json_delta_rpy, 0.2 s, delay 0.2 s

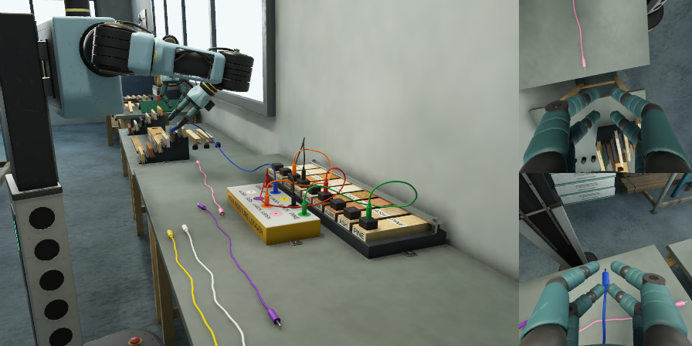R 334 86 211, -61 37 -69, 51 86 1, 14, tips 19 -15 131, 19 15 131, -19 10 131, -19 -8 130. L 444 365 228, -4 -8 -100, -91 42 0, 14, tips 19 15 131, 19 -15 131, -19 -15 131, -19 15 131. Base. Camera -209 -1222 419, 53 81 -27, 83 -55 -2

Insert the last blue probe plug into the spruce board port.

{"right": {"position": {"x": 24.3, "y": -24.9, "z": 7.9}, "rotation": {"roll": -1.9, "pitch": -7.0, "yaw": 9.1}, "grip": 0.13}}
